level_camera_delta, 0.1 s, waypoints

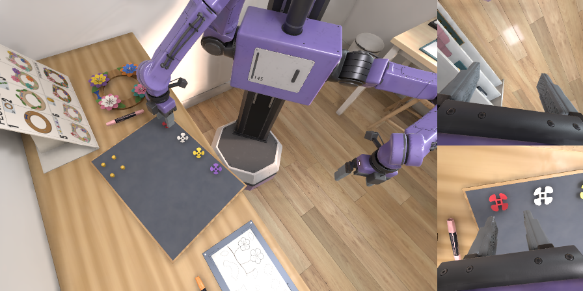R -155 655 462, 0 100 0, 74 0 -67, 44. L 484 649 245, 1 100 0, 99 -1 -17, 94. Base. Camera 739, 5 88 48, 100 -6 0

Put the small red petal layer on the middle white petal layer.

R499501500500500500500 L501501499 B491500485
